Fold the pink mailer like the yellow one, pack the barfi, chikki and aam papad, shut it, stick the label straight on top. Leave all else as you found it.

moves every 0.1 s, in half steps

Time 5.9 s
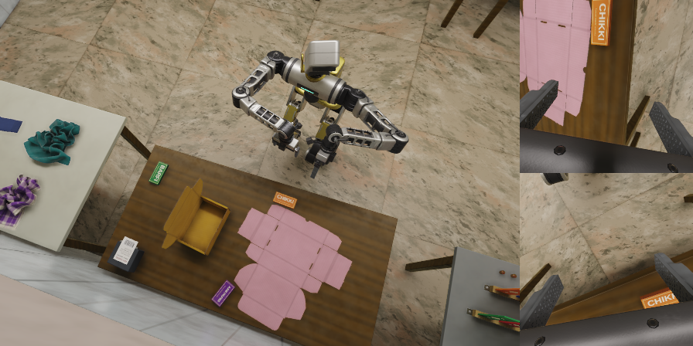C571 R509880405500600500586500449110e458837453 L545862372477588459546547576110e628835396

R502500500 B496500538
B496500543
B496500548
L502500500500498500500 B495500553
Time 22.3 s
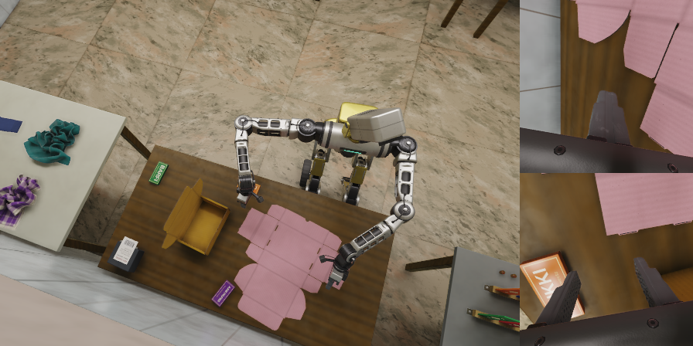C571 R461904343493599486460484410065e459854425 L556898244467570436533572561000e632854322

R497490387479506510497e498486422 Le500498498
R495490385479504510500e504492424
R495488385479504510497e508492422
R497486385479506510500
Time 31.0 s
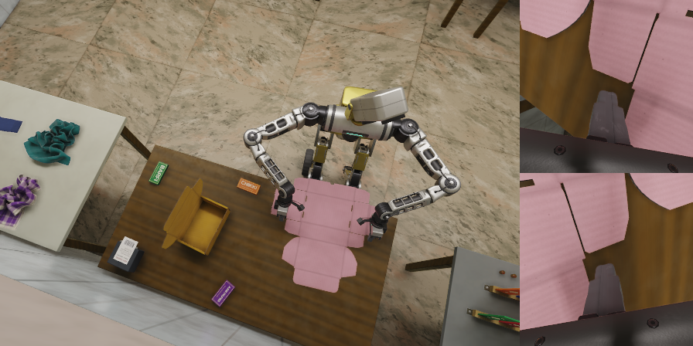C571 R506912325491589456482455413000e470855409 L610913299489589455516546587000e683853352

R579472563514496477500 L496494470511498535500
R585494571514496477500 L492494469511498537500
R584504573516496477500 L492492469511498537500e515512509
R584504573516496477500e498498504 L495492467511496537500e513512509
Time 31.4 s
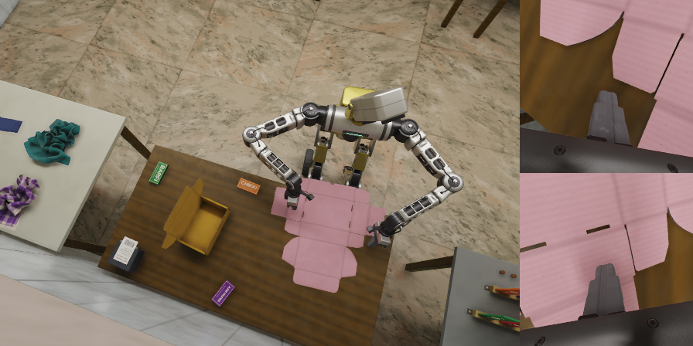C571 R523908339508593465478468408000e469854411 L609911293466586462503541591000e687856354

R587504571514494477500 L495490467511496537500
R587504569514494477500 L494492469511498537500
R591506564516496477500 L492496471511498537500
R596506556516496477500 L490500471511498535500
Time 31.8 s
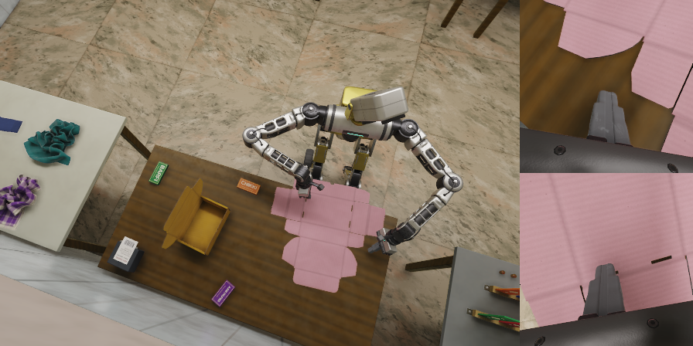C571 R542909354524594476477481404000e470855409 L608909286444577468490532594000e688861355

R598506552514494477500 L486504473511498535500
R596508552514494477500e519512463 L484506473511498537500
R592518550514496477500 L484508473511498537500
R581530545514496479500 L484508473511496537500
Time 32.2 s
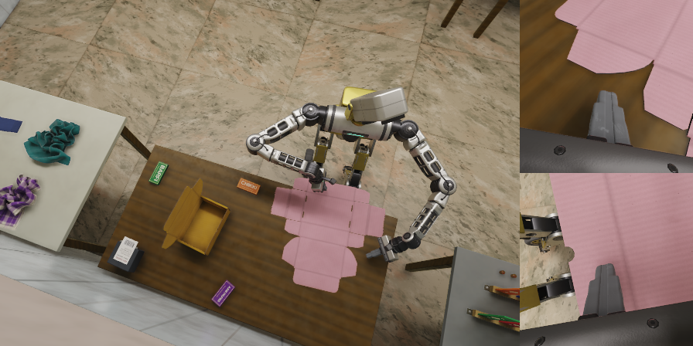C571 R562912365540591486478495402000e474858401 L605911280426562474482520596000e685870355

R548534526509496487500 L484506475511496537500
R517532507 L484508475511498535500
R502530498500500498500 L486508473511498535500
R498530498 L482506472511498535500
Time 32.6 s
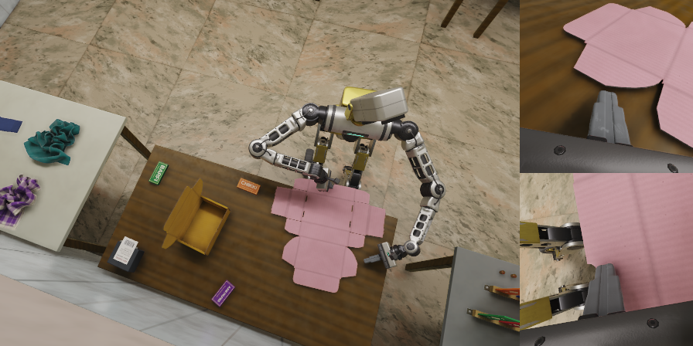C571 R569918368546588491480500402000e476864399 L602912274412542476477505597000e677880353

R498522500 L464506477506498523500e441514481
L439504481
L429500482
R498500498500500502500 L435504485
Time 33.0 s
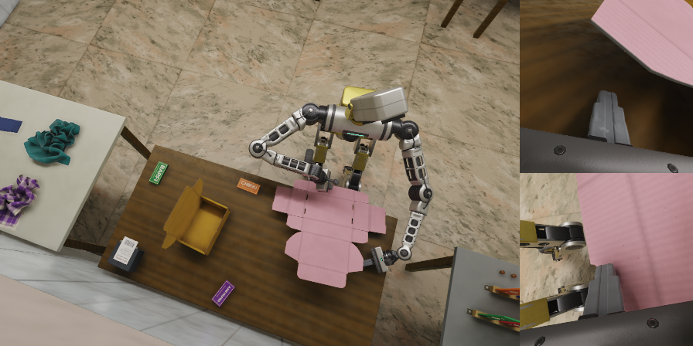C571 R569921368546588491480500402000e476864399 L591913270409534477476500597000e664881350

R498488498493502507500 L461500489
R498474498487502513500 L486500495
R500466500485502515500
R499466492483504515500
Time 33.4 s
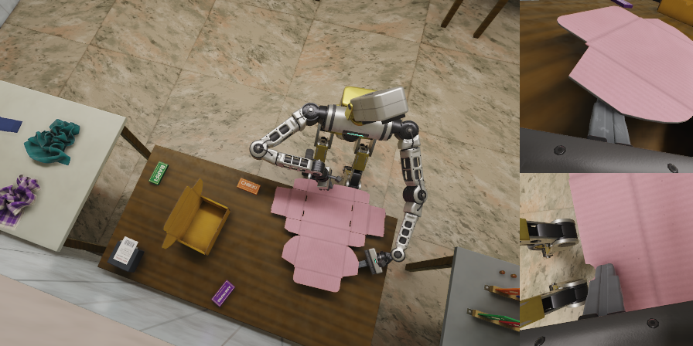C571 R568916368539591484479492403000e478862397 L586913268409534477475500597000e658881348

R493466463478504518500
R486472429476504524500
R481486410474504526500 L500500500
R482498404474506526500e533484463
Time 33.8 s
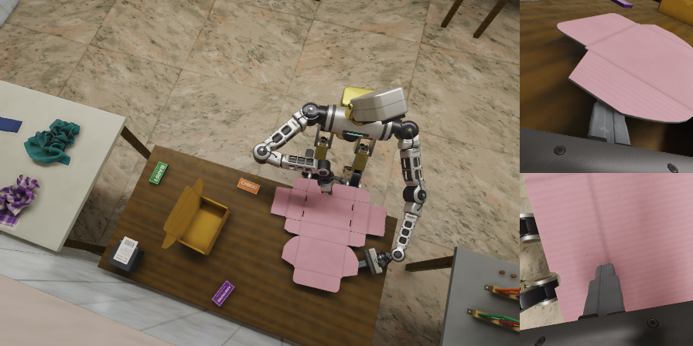C571 R566911355524591467479472406000e483857390 L586913268409534477475500597000e658881348

R480504404474506526500e533484465
R481508410474504524500
R488518445483502515500
R495526482
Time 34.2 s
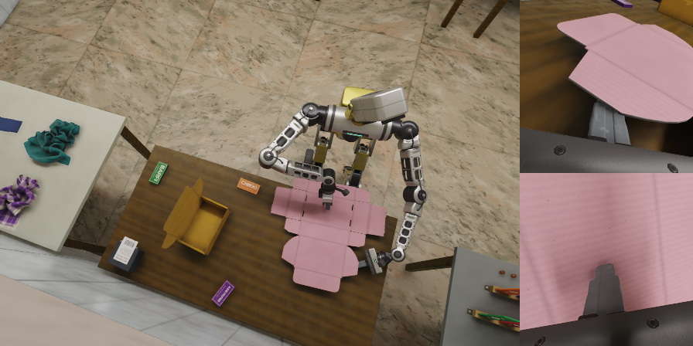C571 R563912338509587452482454413000e489855384 L586913268409534477475500597000e659881348

R498526498
R500524502
R500528504
R500532504
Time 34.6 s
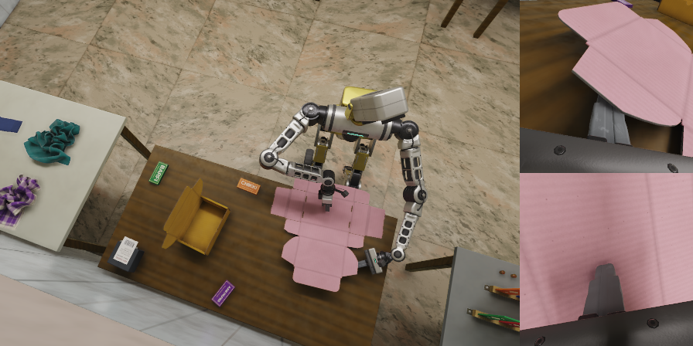C571 R562916337508586450482452414000e489858384 L586913269409534477475501597000e659881348

R500530504504500500500
hold
hold
L499462514502506500500
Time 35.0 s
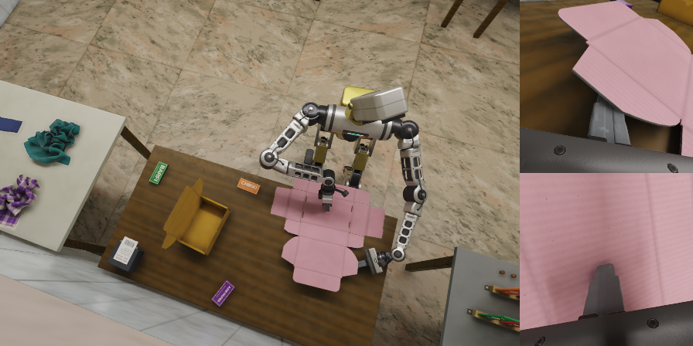C571 R562916337507586449482451415000e489858383 L586913269409534477475501597000e658881348

L500422530502510500500
L503404540500514500500
L504412548500520500500
L505418559500524500500e544462504
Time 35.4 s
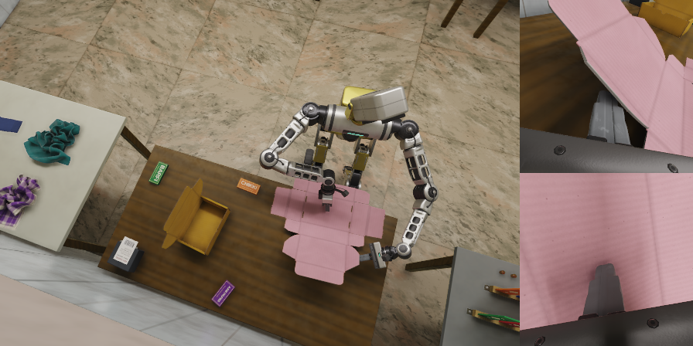C571 R562916337507586449483451415000e489858383 L586895277407534486485500599000e669875349

L507424569500526500500e544464506
L510434579502528500500e543474511
L511446587502528502500e543484515
L513460593500526502500e548488522
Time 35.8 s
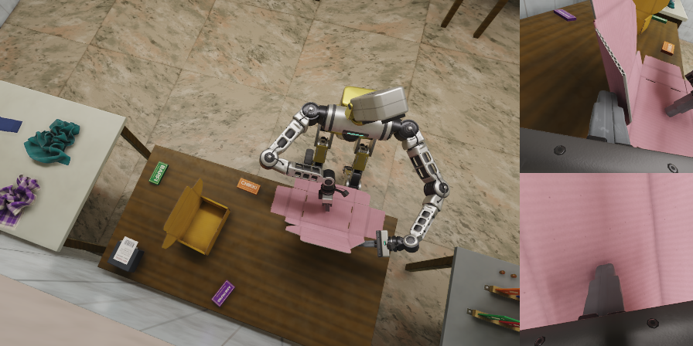C571 R562916337507586449482451415000e489858383 L589881294406535504505500600000e679869352

L514474599500524502500
L516492602502520502500
L516508600502514500500
L516522596502510500500
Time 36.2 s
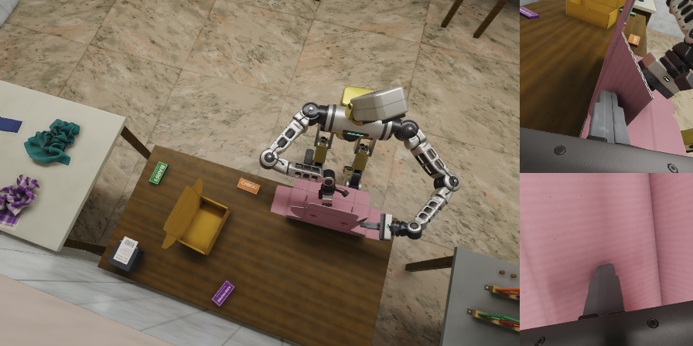C571 R562916337507586449482451415000e489858383 L593879315408535517518501598000e691869359

L517534594502508502500
L515546589
L522550580500502498500
L554538552499502492500
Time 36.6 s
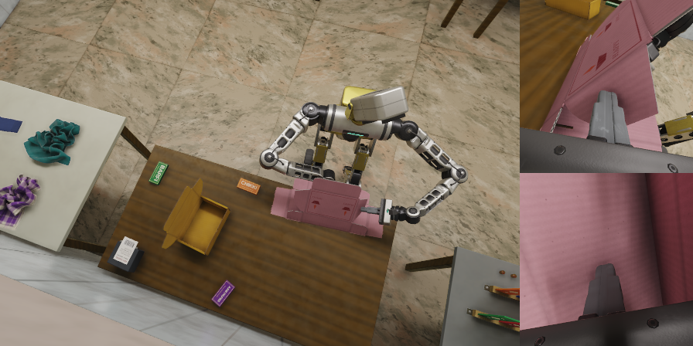C571 R562916337507586449483451415000e489858383 L597887334408535519521501598000e702871370

R500532504508500499500 L578522528499502486500
R498534504522502496500 L535522533497500482500
R498534504535502493500 L470528554496500478500e502484498
R500536504541502491500 L435532565496502478500
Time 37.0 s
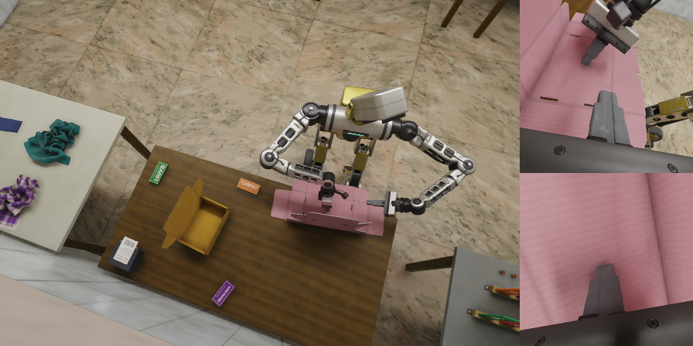C571 R562916337509589455482457412000e490857383 L605891342412544518521500598000e708867377

R500536506541500491500 L431530565496500480500
R500536506541500491500 L429534561495500482500
R500536506541502493500 L425536556493500483500
R500538506541502493500 L423538554491500487500
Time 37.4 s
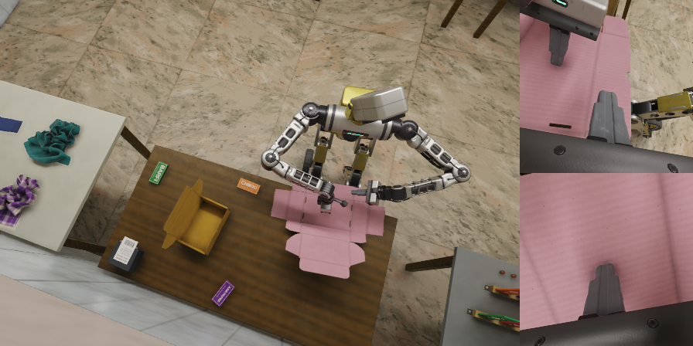C571 R562916337514597479480482404000e492857381 L590898356420558517522501598000e701868368

R500536506537500493500 L428538550491498489500
R499536508525500494500 L445530538493498491500
L462520525494498494500
L468518522494500496500e461544487
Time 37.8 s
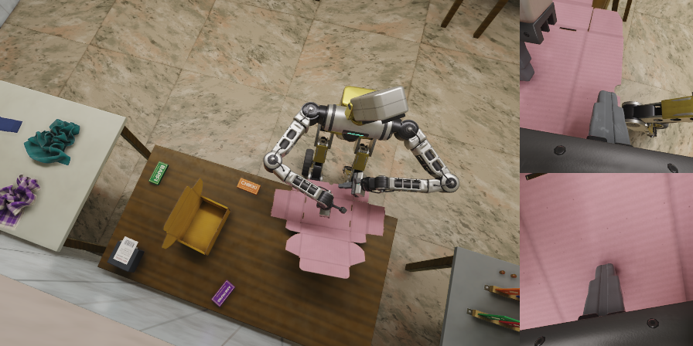C571 R562916337518598498479502402000e494858380 L576905366425565512521506598000e689872358

L468518524494502496500e456590504
L468520524492500497500e444626528
L461528533480498498500e432642547
L454536542470498502500e425626558
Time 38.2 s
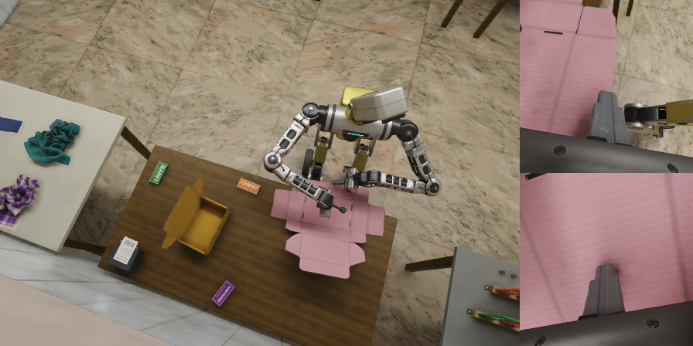C571 R562916337518598497479501402000e494858380 L569910373426567507522514597000e678895363

L450538546466498503500e429602561
L455540540463498505500e441584565
L469542514463498507500e472562568
L483544487465498507500e503542564
